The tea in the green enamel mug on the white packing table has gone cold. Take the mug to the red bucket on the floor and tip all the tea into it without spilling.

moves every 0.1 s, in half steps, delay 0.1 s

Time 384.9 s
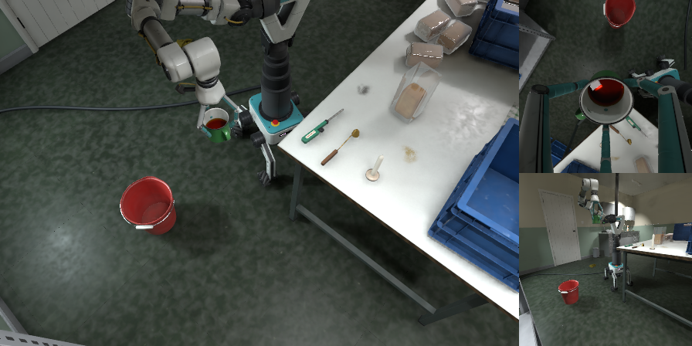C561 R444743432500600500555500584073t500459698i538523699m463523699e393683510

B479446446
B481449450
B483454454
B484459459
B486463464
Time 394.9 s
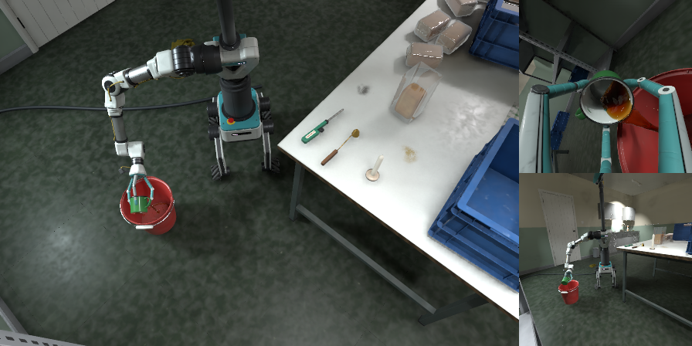C561 R337928446509526404497596526073t500459698i538523699m463524699e326828556

R500484512470500498500
R500482512470500498500
R501482515470500496500
R501480515468500496500
R501480515470500498500
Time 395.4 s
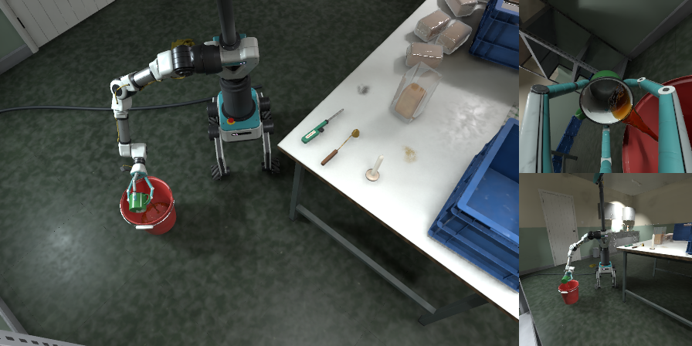C561 R337925448510506401499600506073t500459698i538523699m463524699e332838558

R500478512470500498500
R502480513470500498500
R500482512470500498500
R500484512470500498500
R502486513470500496500
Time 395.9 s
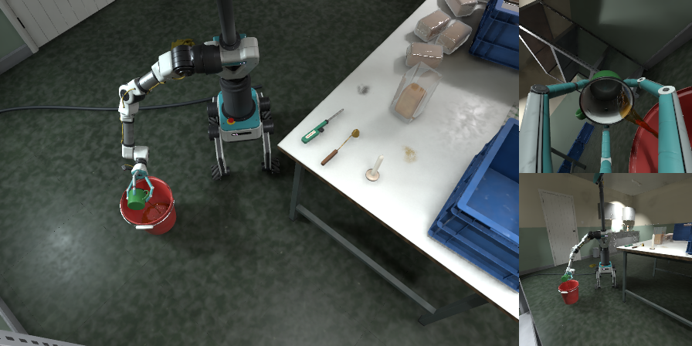C561 R337920450510485402501599485073t500459698i538523699m463524699e339848558

R502490509478500498500
hold
R502494502
hold
hold
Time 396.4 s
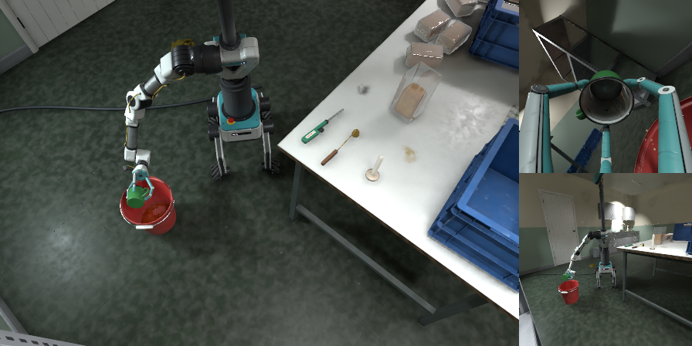C561 R337918452510472404502596472073t500459698i538523699m463523699e345855555

hold
hold
hold
hold
hold
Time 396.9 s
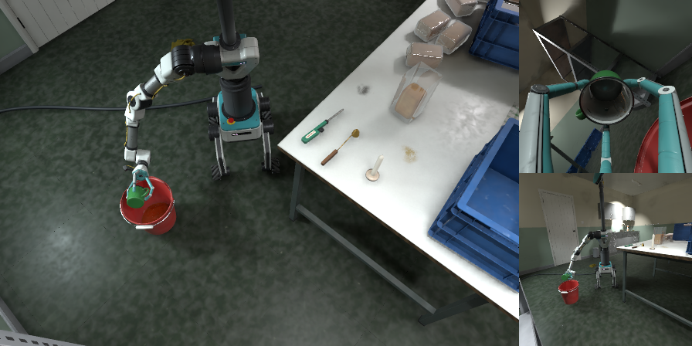C561 R337918452510472404502596472073t500459698i538523699m463523699e345855555

R500494500
hold
hold
hold
hold
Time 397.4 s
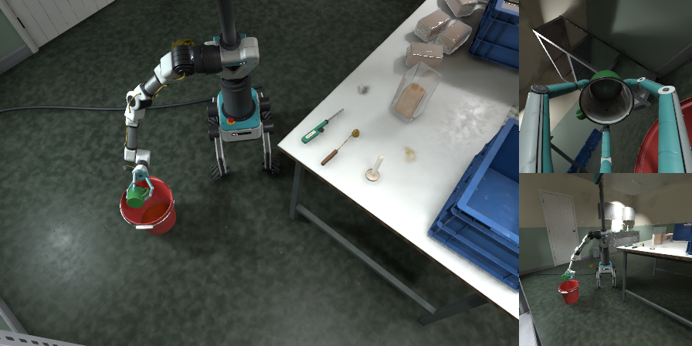C561 R337918452510472404502596472073t500459698i538523699m463523699e345855555

hold
R502496502
hold
hold
hold
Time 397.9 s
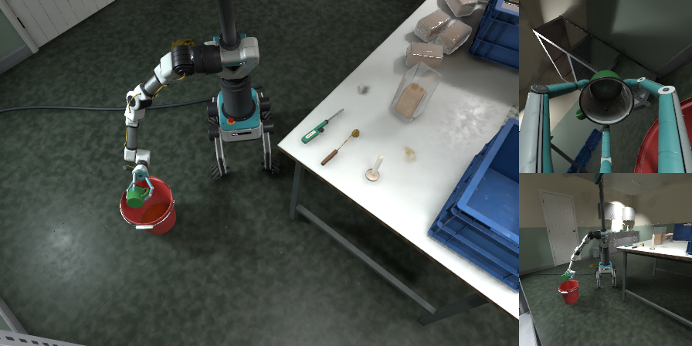C561 R337918452510472404502596472073t500459698i538523699m463523699e345855555

hold
hold
hold
R500496498506500501500
R501500494516500501500
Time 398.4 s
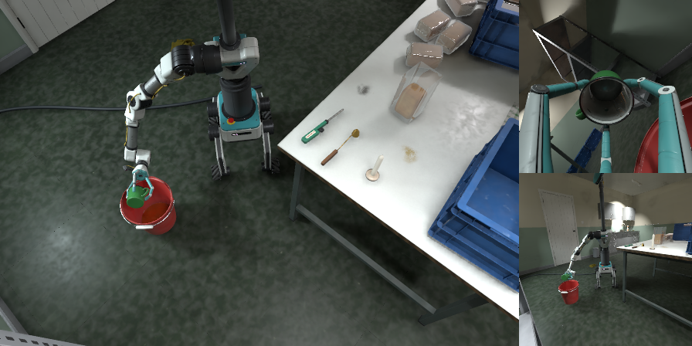C561 R337918452510472404502596472073t500459698i538523699m463523699e344855555

R502504492526500503500
R502508488534500503500
R503514486540500504500
R503518484546500503500
R503522484548500504500
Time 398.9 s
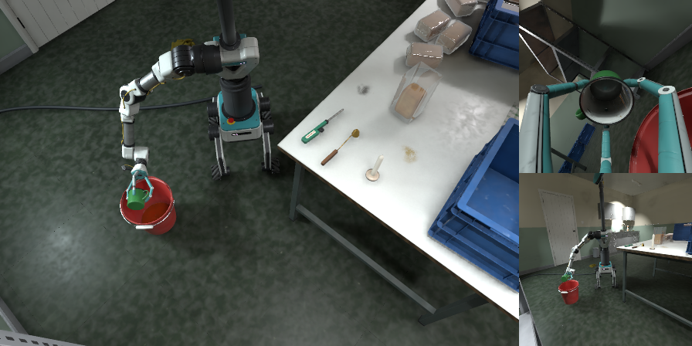C561 R337921449510489401501599489073t500459698i538523699m463524699e337846558

R504520482550500504500
R505516483550500506500
R505512483552500504500
R505510485552500504500e461418472
R505508487552498504500
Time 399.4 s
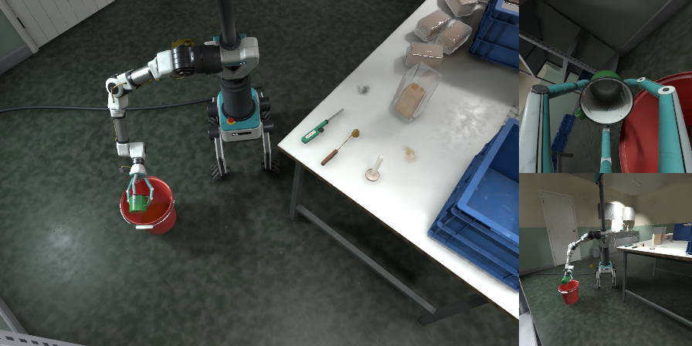C561 R337928446509523403498597523073t500459698i538523699m463524699e327830556

R505506487552498504500
R505506487552498504500
R504506489552500504500
R504506489550500504500
R506506491550500504500
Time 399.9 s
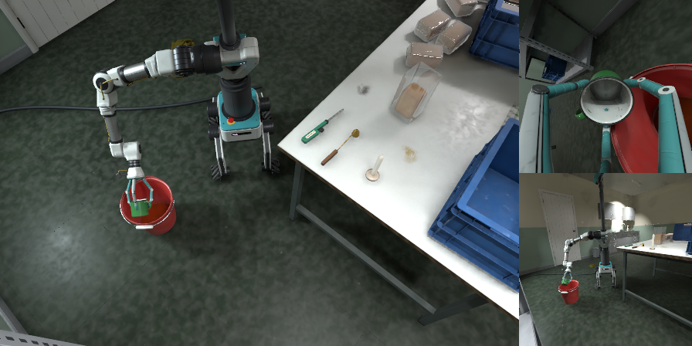C561 R337933444508556417495583555073t500459698i538523699m463523699e321814548

R507504493550500504500
R506490499552500506500
R505470503552500506500e495448452
R507440507552500506500e494424448
R512414513552500506500e496412448
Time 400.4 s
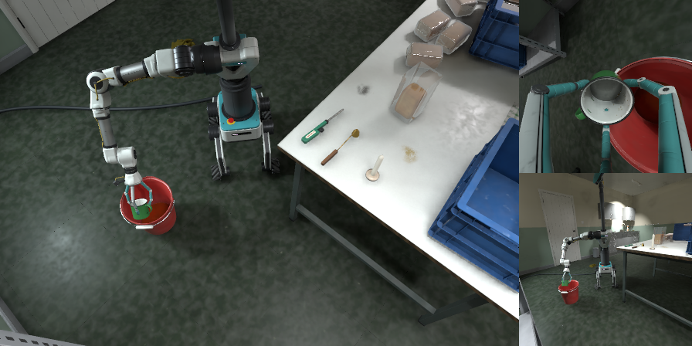C561 R337935444505583444492556582073t500459698i538523699m463523699e319801537

R512396513552500504500e500412457
R512386513552500504500
R510378510551504502500
R510370510549510502500
R508362510545518499500
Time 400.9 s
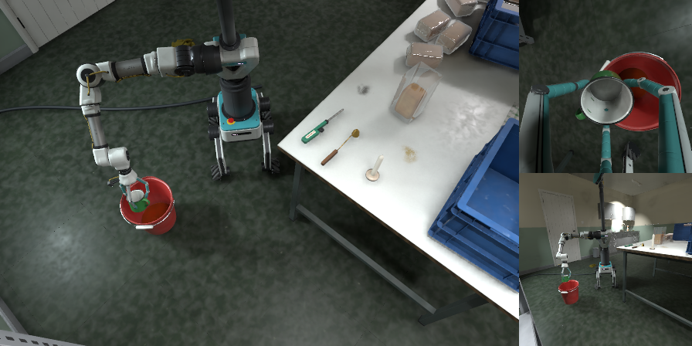C561 R337918447502596473491527596073t500459698i537523699m463523699e320785530

R509354508539524500500e507458487
R508348510529530498500
R508344510520532500500
R506344511510532500500
R504346511506532499500
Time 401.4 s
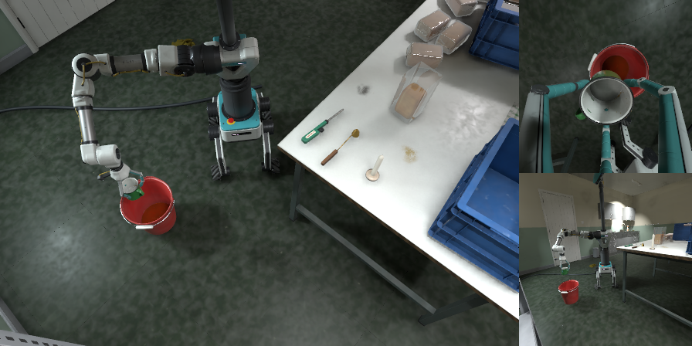C561 R338891450500600497507503600073t500459698i538523699m463523699e322770527

R502346513502532498500
R502346511500532498500
R502346509500532500500
R502346509500532500500
R505348507502532500500
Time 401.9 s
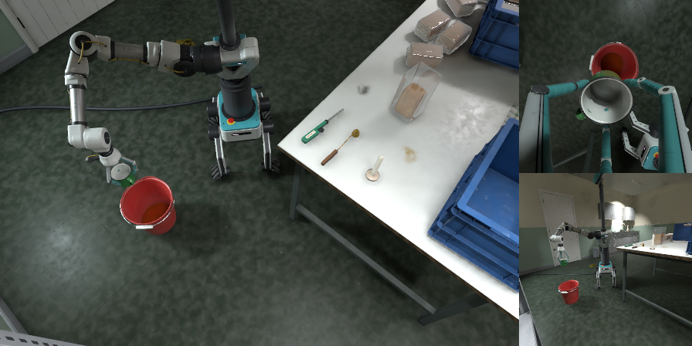C561 R339861452500600499529501596073t500459698i538523699m463523699e327749534

R505346507500532500500
R503346507500532500500
R503346507500532500500
R503346505500532498500
R503346505500532498500
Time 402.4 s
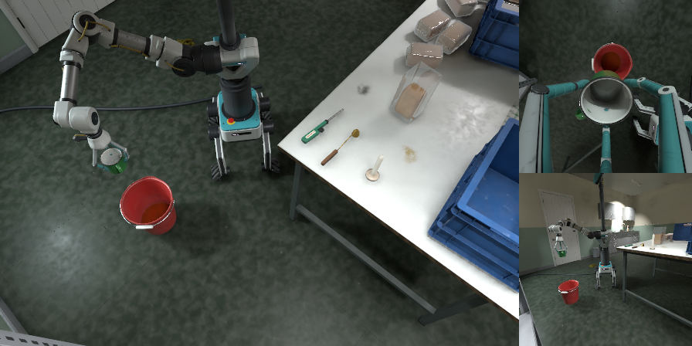C561 R339828453499600499551501586073t500459698i538523699m463523699e336732542

R503348505500532500500
R503346505500532500500
R505348503500532500500e527470495
R504352503500530500500e524476491
R504366503500528500500e517482485
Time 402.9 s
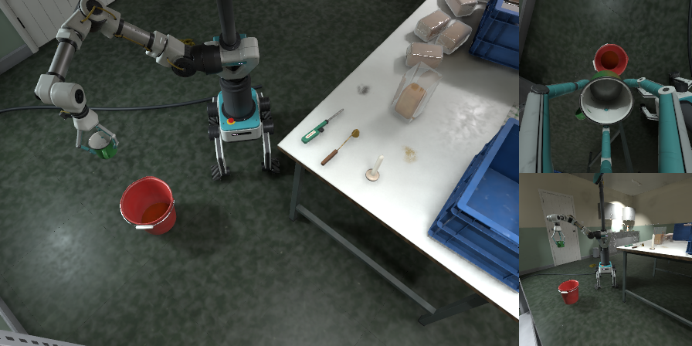C561 R339801454500600499568501574073t500459698i538523699m463523699e342724545

R504380503500526500500e512488480
R505400503500520500500e509492477
R504422503500516500500
R502448502
R501470504500506500500
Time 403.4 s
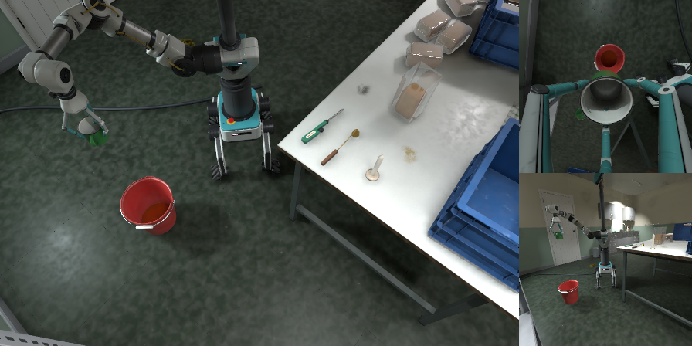C561 R339779454500600499579501562073t500459698i538523699m463523699e345721544

hold
R502494502
hold
hold
hold
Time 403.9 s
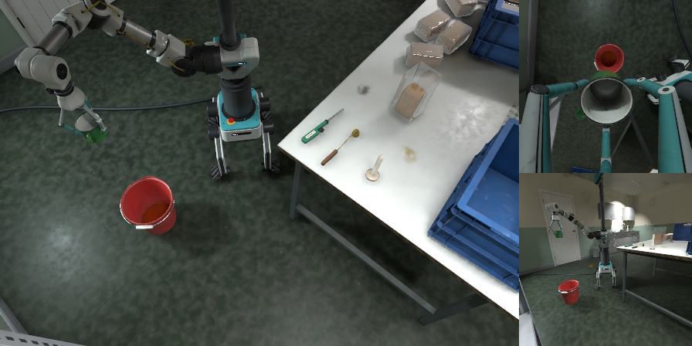C561 R339776454500600499580500559073t500459698i538523699m463523699e346720543

hold
R504498503
hold
hold
hold
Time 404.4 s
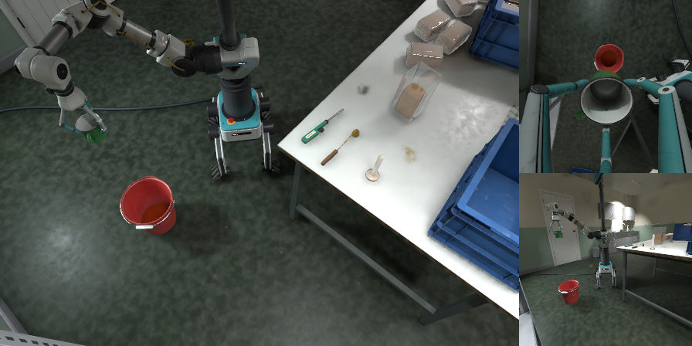C561 R339776454500600500580500559073t500459698i538523699m463523699e346720543

R501494504
R501486506e497496495
R502470509e496482497
R502452511498500500500e498462502
R502434511e500448500
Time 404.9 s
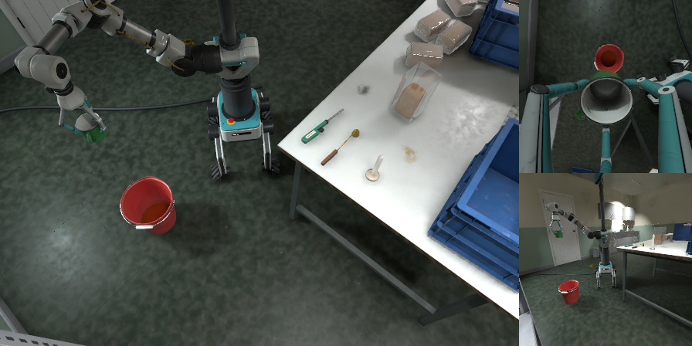C561 R339774454500600499580500560073t500459698i538523699m463523699e347717544

R502422509498500502500e504438499
R503424505e505438495
R504430503e504440493
R502438502498500500500e502442492
R502442502e502444492
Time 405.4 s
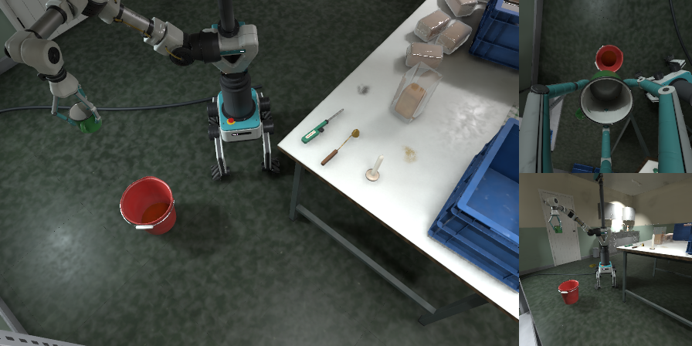C561 R339761455500600499580501559073t500459698i538523699m463523699e348707545

R502444500e502446492
R504446501e502446490
R504446501e502446488
R504446501e503448486
R502450498500500500500e503450484
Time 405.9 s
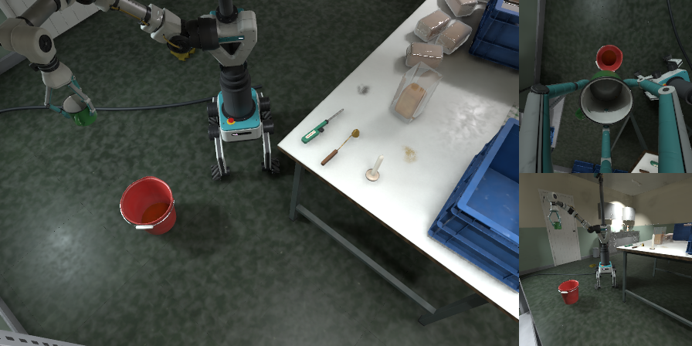C561 R339751455500600498580501559073t500459698i538523699m463523699e349695545

R503456496502500500500e504452482
R503468496e502456482
R503482496e499472484
Re499488485
hold
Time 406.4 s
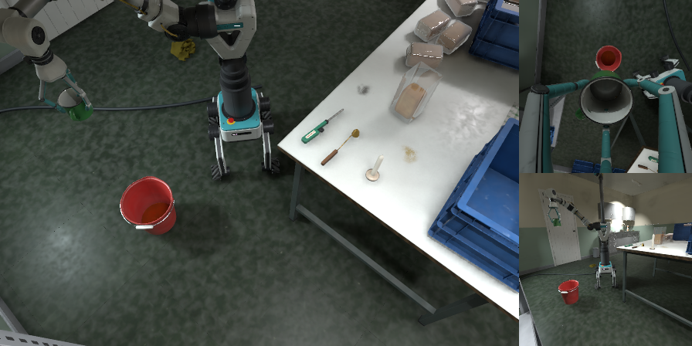C561 R339743454500600499580500559073t500459698i538523699m463523699e350685544

hold
hold
R503492505
hold
hold
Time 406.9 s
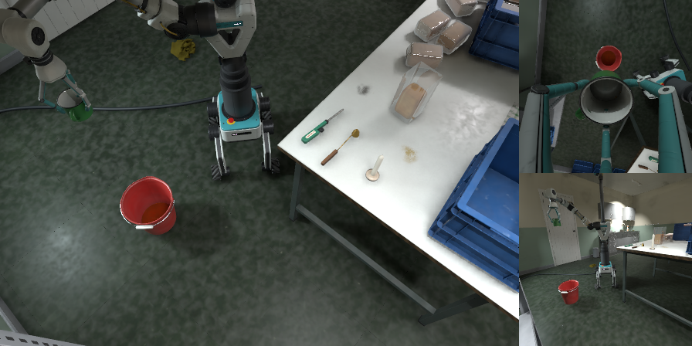C561 R339743454500600499580500559073t500459698i538523699m463523699e350684543

B501503503
B502510510
B504517517
R514492503502500502500 B506525523
B507531530
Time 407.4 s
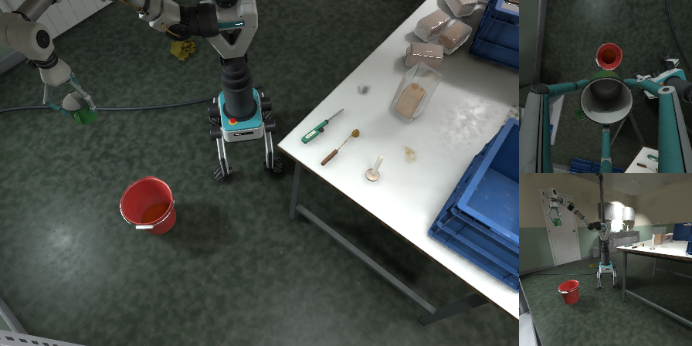C561 R346744450501600499579500562073t500459698i538523699m463523699e355684540

B508537537
B510543543
B511549548
B511553552
B512558557
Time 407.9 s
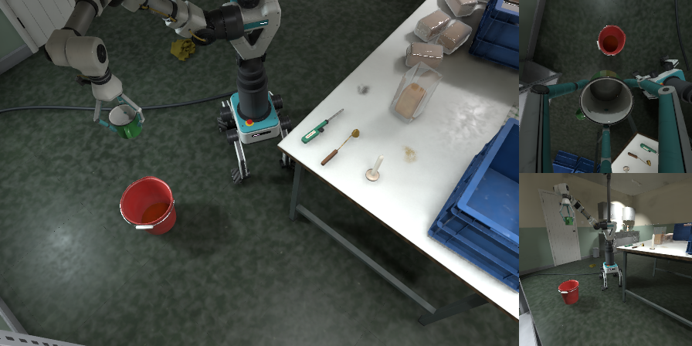C561 R391743433500600500569500572073t500459698i538523699m463523699e387683524

R501494504 B513562561
B513565564
B513567567
B513569569
B513571569
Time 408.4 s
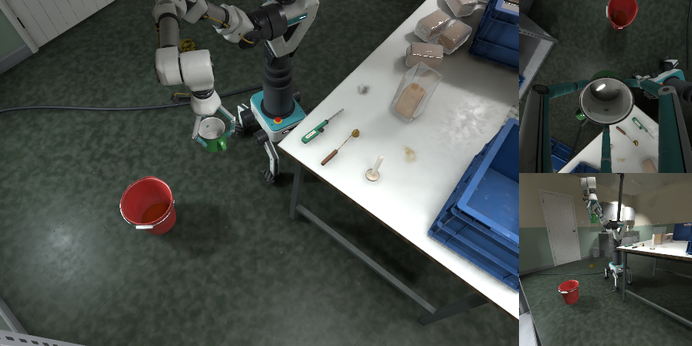C561 R473743420499600500548500588073t500459698i538523699m463523699e452683506

B514571570
B514570570
B513569568
B513568566
R497496505498500498500 B513565564
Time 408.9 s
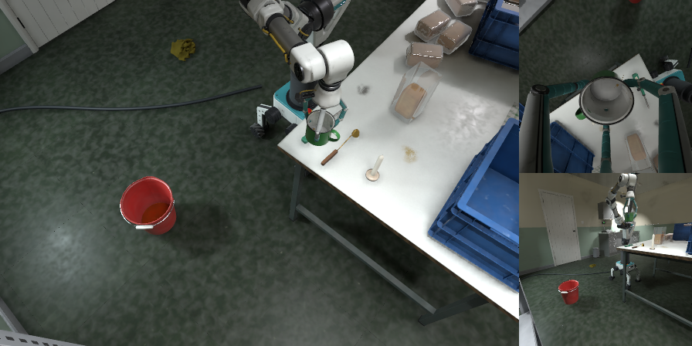C561 R556743429499600500524500597073t500459698i538523699m463523699e513683506

B512561561
B512557557
B511553552
B510548547
B509543542
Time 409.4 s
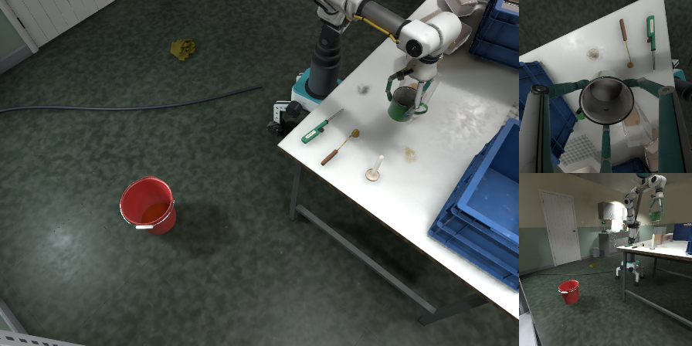C561 R616743450500600499504501600073t500459698i538523699m463523699e552684515

R496496501 B508537537
B507530530
B505523523
B504516516
B502509509
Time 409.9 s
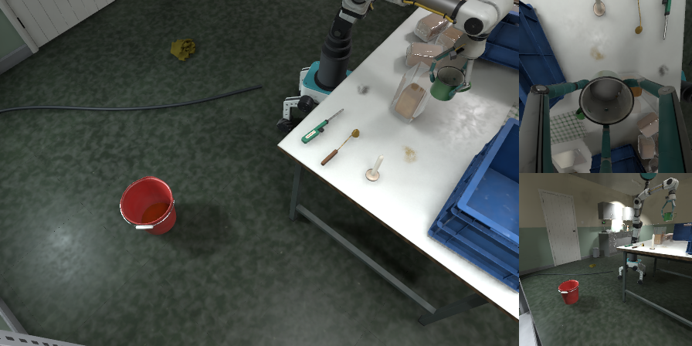C561 R652743470500600499491501600073t500459698i538523699m463523699e581684526

hold
hold
hold
hold
hold
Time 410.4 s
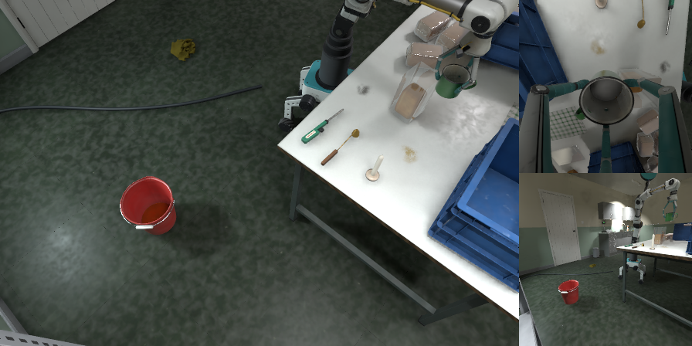C561 R656744472501600500489500599073t500459698i538523699m463523699e584684527

hold
hold
hold
hold
R509502506500502500500e511514484
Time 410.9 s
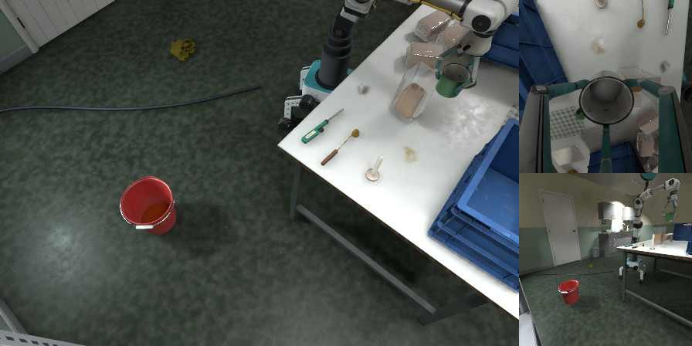C561 R656743473500600499489501599073t500459698i538523699m463523699e584684528

R523508509502506500500e517522475
R542520515502512500500e531520476
R562528518500518500500e542522472
R583538525500522500500e558522473
R600548528500526500500e571528469
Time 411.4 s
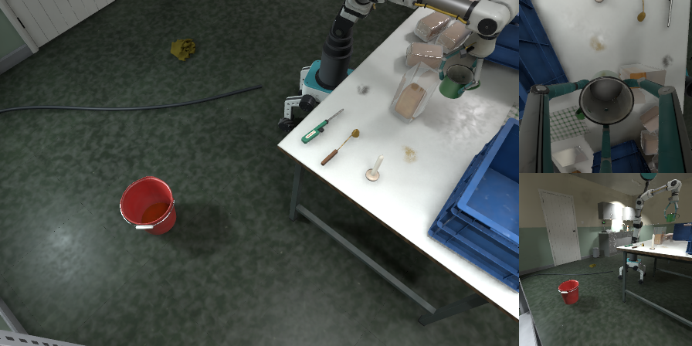C561 R661746474500600500495500600073t500459698i538523699m463523699e587686525

R608560530500530500500e578534467
R608572530500532500500e578542465
R596588527500534498500e568544467
R579604524500534498500e557542471
R555620519498534498500e540540471
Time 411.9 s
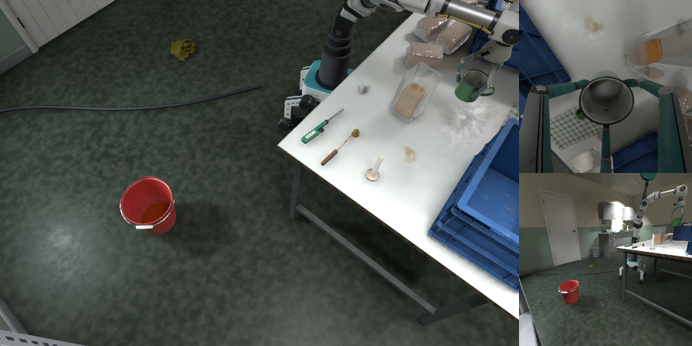C561 R684761480499600500517500599073t500459698i537523699m463523699e604693519

R534628513498532498500e526538473
R516630509498532498500
R505626507500530498500
R499616504500526498500
R497606504500522498500
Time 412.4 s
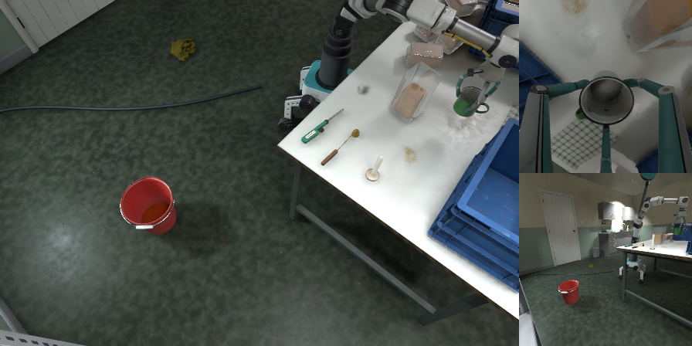C561 R690784481500600500537500593073t500459698i537523699m463523699e607698516

R497592504
R497582505
R497568504
R497556504
R500540502
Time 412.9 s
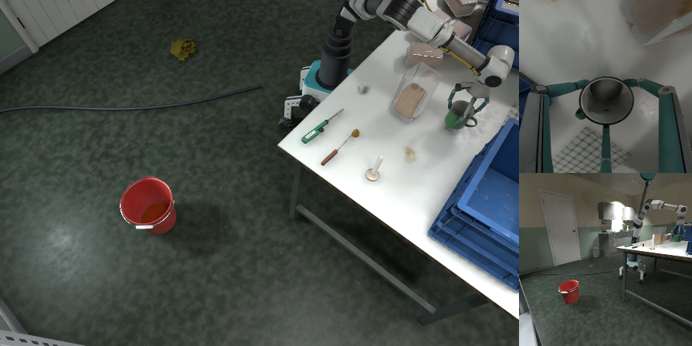C561 R690803481500600500545500589073t500459698i538523699m463523699e609703512

R499528504
R499518504
R499512504
hold
hold
